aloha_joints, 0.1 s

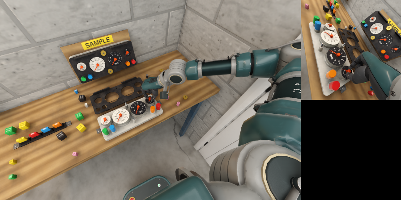R joints 93 71 -118 116 74 -30 7, 469 -198 63, 1 -1 -100, 72 70 0, 1, tips 15 36 125, 16 59 126, 6 44 69, -10 41 61, -21 40 56. Torso joints 739. Base. Camera 118 -36 600, 52 -24 -82, -43 -90 0
[1.629, 1.236, -2.065, 2.033, 1.290, -0.528, 0.122, 0.01, 0.015, 0.036, 0.125, 0.016, 0.059, 0.126, 0.006, 0.044, 0.069, -0.010, 0.041, 0.061, -0.021, 0.040, 0.056, 0.739, 0.000, 0.000, 0.000]

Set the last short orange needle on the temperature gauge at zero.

[1.623, 1.236, -2.066, 2.033, 1.283, -0.523, 0.126, 0.00, 0.015, 0.041, 0.124, 0.016, 0.054, 0.125, 0.006, 0.044, 0.070, -0.010, 0.042, 0.060, -0.021, 0.040, 0.056, 0.739, 0.000, 0.000, 0.000]
